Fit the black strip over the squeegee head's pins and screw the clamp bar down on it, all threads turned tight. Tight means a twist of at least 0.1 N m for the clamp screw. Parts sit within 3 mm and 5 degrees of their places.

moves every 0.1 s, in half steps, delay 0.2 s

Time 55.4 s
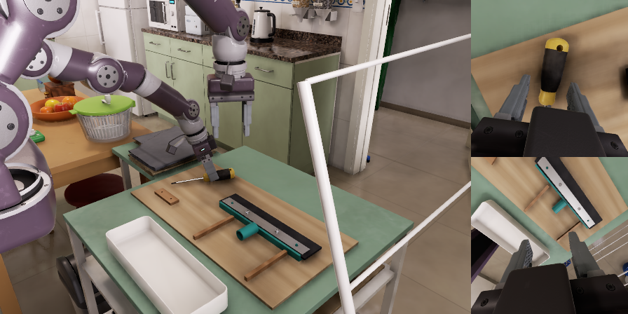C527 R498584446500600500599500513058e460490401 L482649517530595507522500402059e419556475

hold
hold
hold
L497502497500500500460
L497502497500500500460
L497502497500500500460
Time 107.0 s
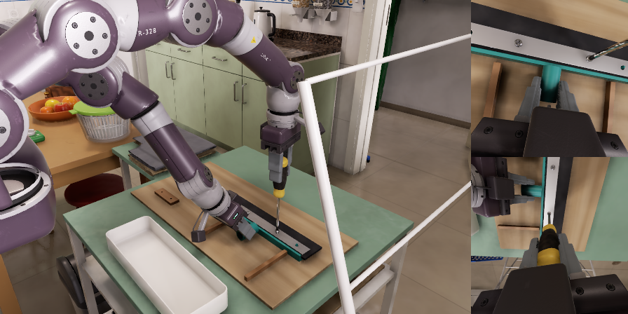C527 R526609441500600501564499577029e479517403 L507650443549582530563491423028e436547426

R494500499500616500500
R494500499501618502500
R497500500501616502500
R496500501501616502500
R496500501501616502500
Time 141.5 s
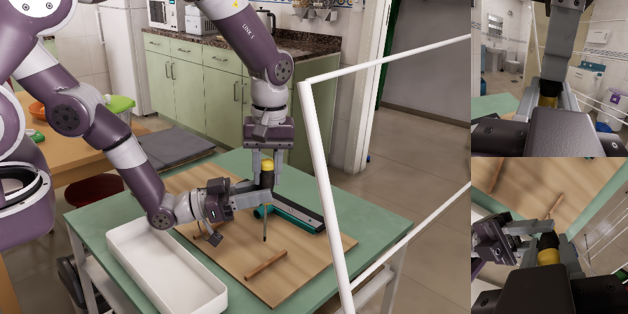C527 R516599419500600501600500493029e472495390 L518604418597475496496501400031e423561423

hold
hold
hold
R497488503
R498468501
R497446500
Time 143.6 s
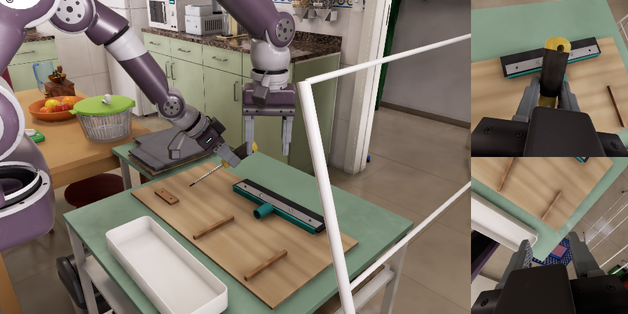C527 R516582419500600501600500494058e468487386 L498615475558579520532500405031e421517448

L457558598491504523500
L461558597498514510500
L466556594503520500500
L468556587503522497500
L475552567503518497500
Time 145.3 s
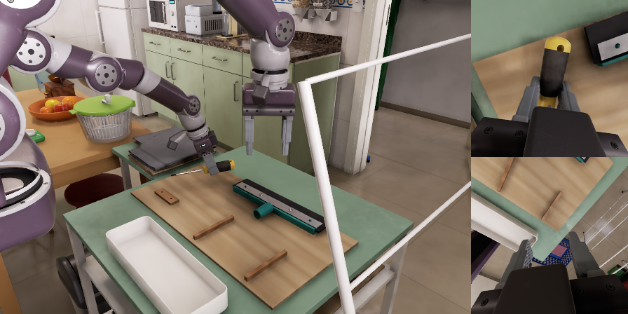C527 R516582419500600501600500494058e467487386 L483645517530595507521501402031e418555475

hold
L496512498
L493526498
L493528498500500503500
L496520498
R499498498 L496514498
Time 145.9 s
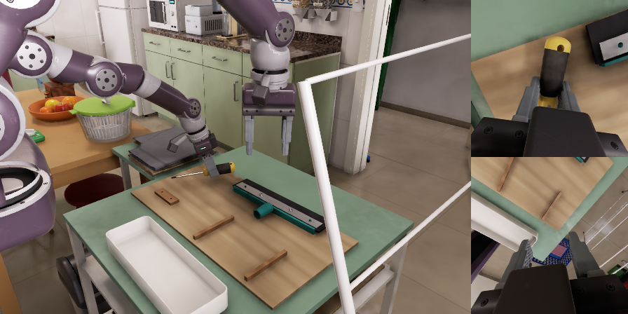C527 R516582419500600501600500494058e467487386 L483648517530595507521500402031e418559474

L497510497
L497504497
hold
hold
hold
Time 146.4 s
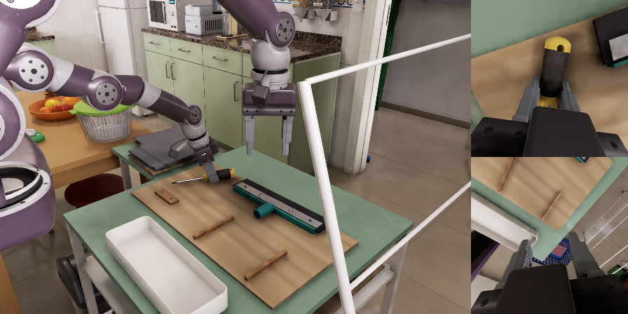C527 R516582419500600501600500494058e467487386 L483652517529596507521501402031e417566473

L496498498500500500525
hold
hold
hold
L496488495
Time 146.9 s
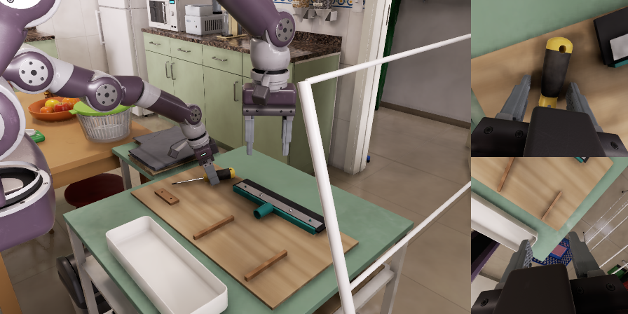C527 R516582419500600501600500494058e468487386 L482652517528596507521500402056e417567474

L493470495
L489448496
L483434496
L482428494500500500500
L485428494
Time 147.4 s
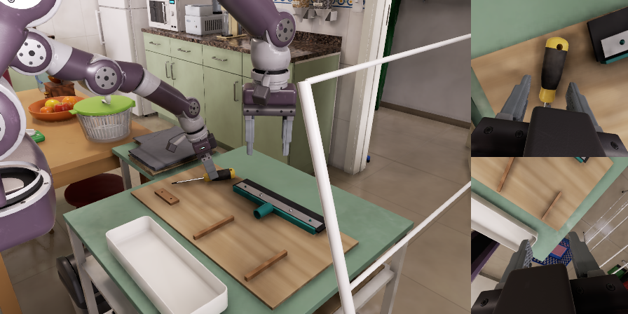C527 R516582419500600500600500494058e468487386 L481645516529596507521501402056e418557474

L486438496
L489452496
L493470498
L496486498
hold
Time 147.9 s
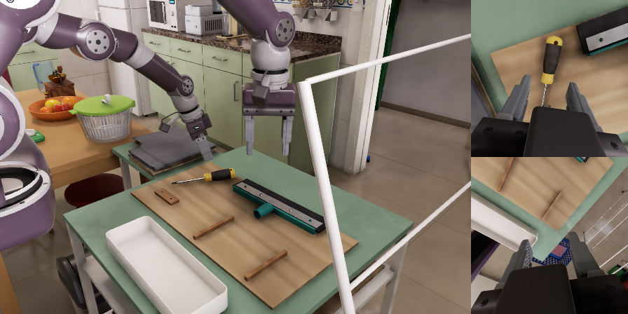C527 R516582419500600500600500494058e468487386 L478630515529595507522501402056e417537474

L497498500
hold
hold
hold
hold
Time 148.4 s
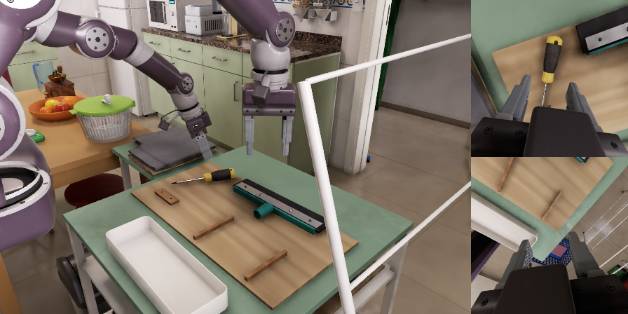C527 R516582419500600501600500494058e468487386 L478629516529596507521501402056e417536474

hold
hold
hold
hold
hold
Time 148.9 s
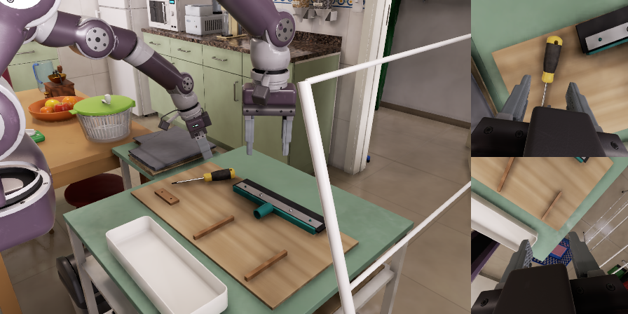C527 R516582419500600501600500494058e468487386 L478629516529596507521501402056e417536474

done
